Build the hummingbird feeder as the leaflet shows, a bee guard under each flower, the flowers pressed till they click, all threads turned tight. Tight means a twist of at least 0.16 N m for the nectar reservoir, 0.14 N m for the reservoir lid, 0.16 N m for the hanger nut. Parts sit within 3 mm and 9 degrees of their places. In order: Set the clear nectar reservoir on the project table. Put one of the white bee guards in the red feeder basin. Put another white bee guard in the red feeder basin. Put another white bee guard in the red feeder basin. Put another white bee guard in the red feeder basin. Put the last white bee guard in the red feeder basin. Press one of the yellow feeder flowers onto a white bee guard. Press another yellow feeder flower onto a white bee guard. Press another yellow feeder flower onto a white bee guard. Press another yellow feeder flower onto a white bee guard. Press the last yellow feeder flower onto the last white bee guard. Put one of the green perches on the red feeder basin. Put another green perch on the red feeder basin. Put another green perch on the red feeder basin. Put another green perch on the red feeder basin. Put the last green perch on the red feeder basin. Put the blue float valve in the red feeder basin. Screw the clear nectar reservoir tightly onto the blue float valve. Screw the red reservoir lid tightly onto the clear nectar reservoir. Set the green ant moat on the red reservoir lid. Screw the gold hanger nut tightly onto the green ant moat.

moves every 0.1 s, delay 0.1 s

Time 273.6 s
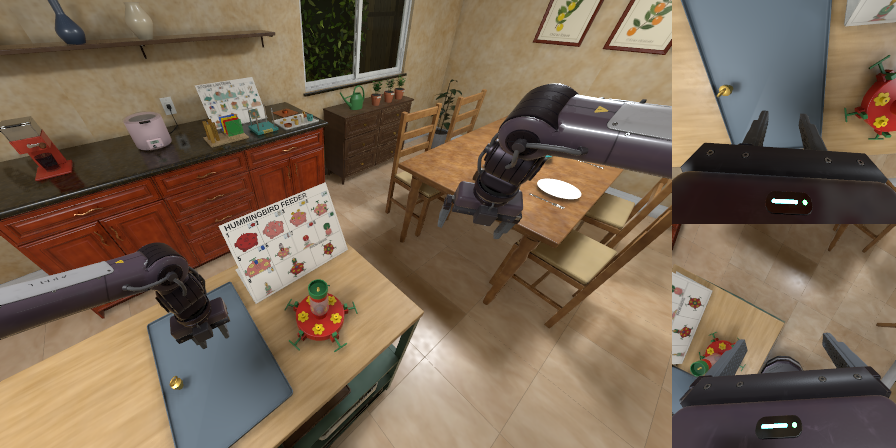C542 R576600358510596528594500467110e609523276 L419666321501600501584499555044e379563267

L454518475500459500500
L459518477500462500500
L465518480500468500500
L475517486500478500500
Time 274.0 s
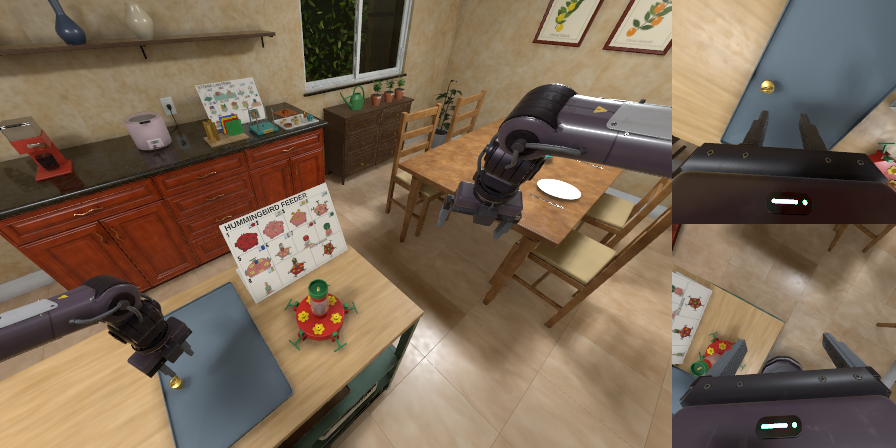C542 R576600358510596528594500467110e610523277 L399674310501600501536499593044e373564253

L486516491500487500500
L494511496500494501500
L499506499
L501503499500500500500
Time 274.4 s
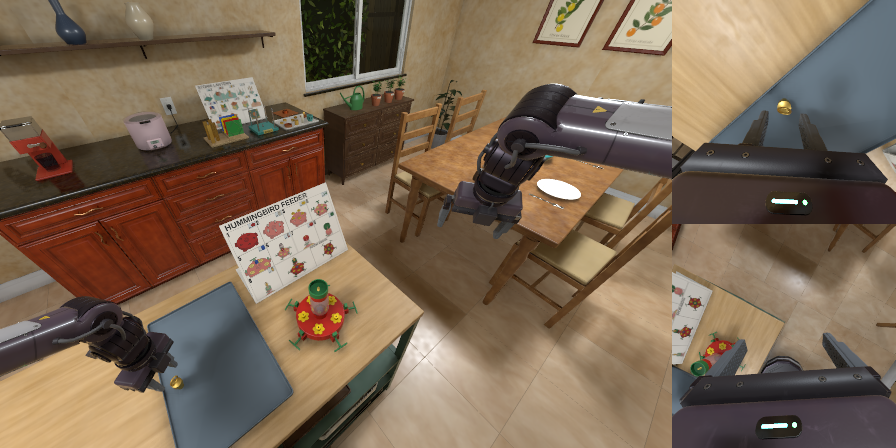C542 R576600358510596528594500467110e610523277 L392681306501600501512499599044e372566250

hold
hold
hold
hold
hold
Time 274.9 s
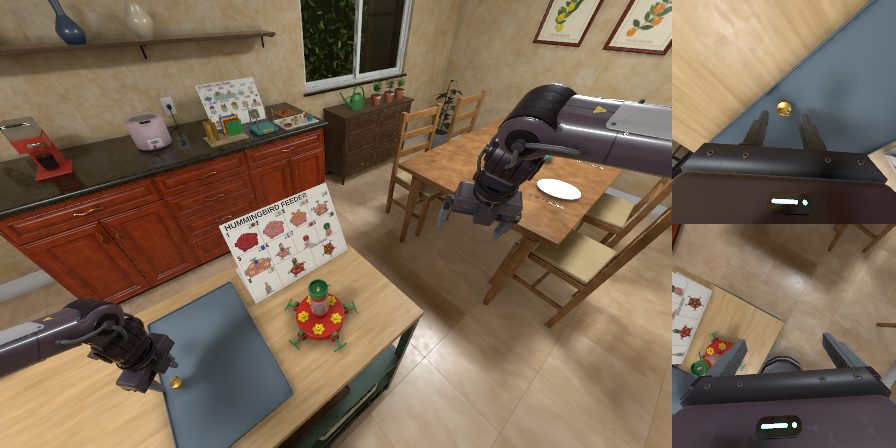C542 R576600358510596528594500467110e609523277 L392682306501600501512499599044e372566250

L502499500
L503498500
hold
hold
L501503499
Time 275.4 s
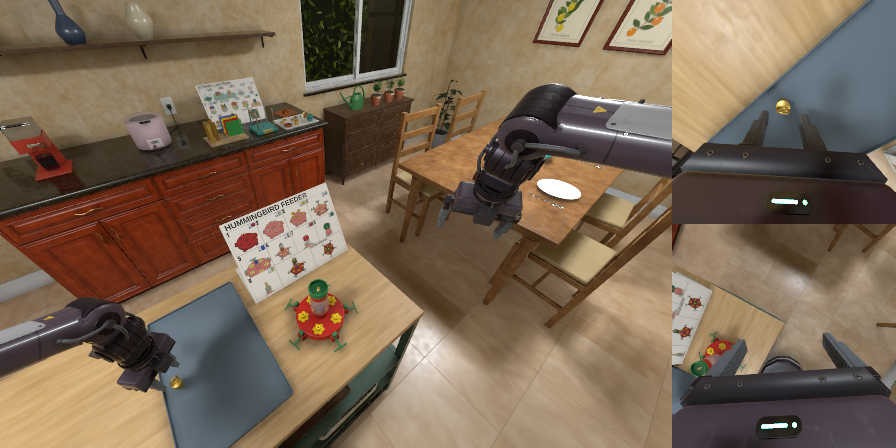C542 R576600358510596528594500467110e609523277 L392682306501600501512499599044e372566250

L501507499499500501500
L501514499
L501519499
L502522498
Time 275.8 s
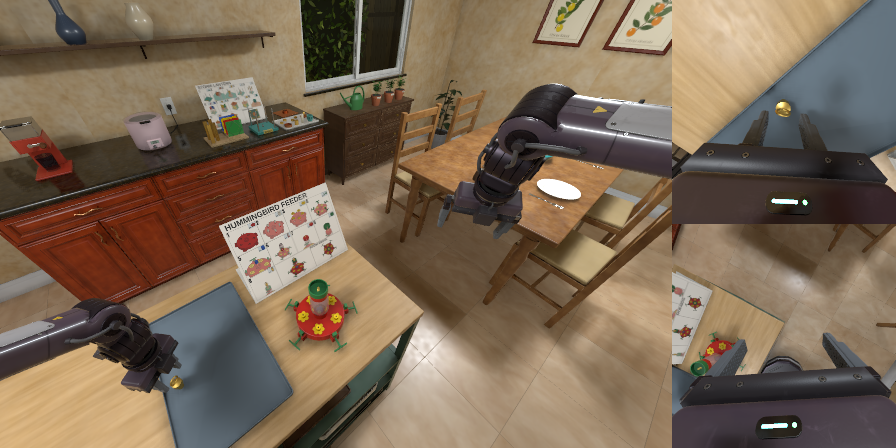C542 R576600358510596528594500467110e609523277 L392685307500600500512500599044e373568252

L501521499501500500475
L500515498
L500508498
L501503499
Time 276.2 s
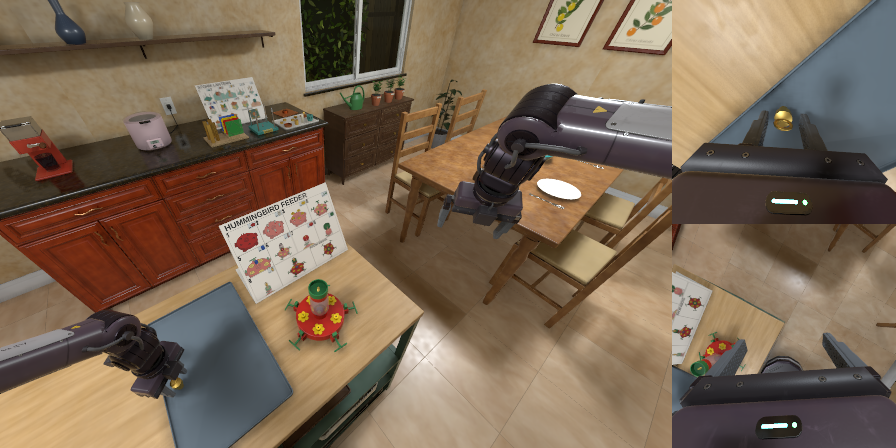C542 R576600358510596528594500467110e609523277 L393694306500600500512500599044e375572255

L500501499
hold
hold
hold
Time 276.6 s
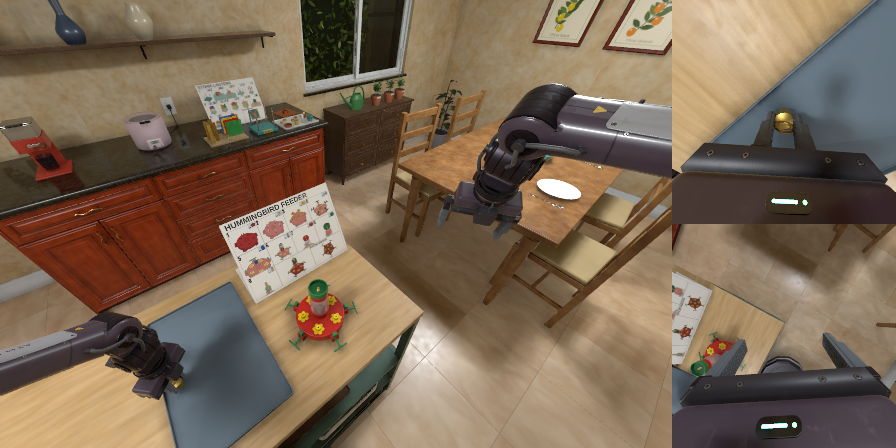C542 R576600358510596528594500467110e609523277 L393696306500600500512500599025e375573256

L500499499500500500493
L500499499500500500504
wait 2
L500493499
L502486500500499500500
L507475503500496500500
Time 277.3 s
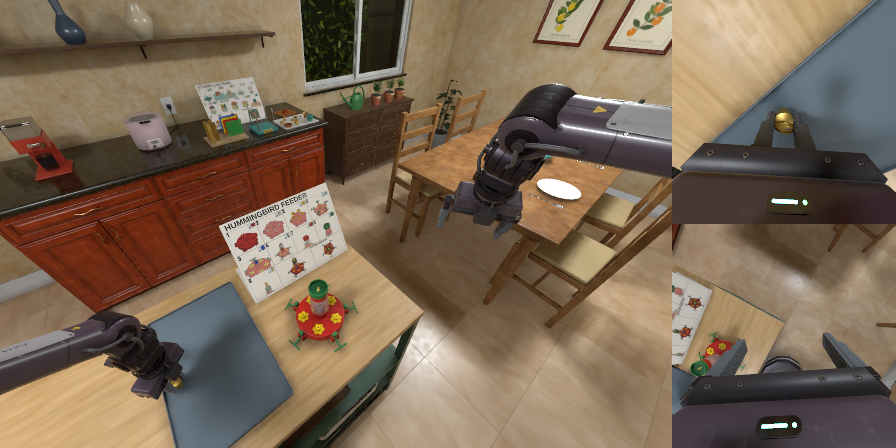C542 R576600358510596528594500467110e609523277 L392694306500600500512500599025e375572255

L515465507500491500500e498488502
L529460514500483500500
L542459521500475500500
L553459528499469500500
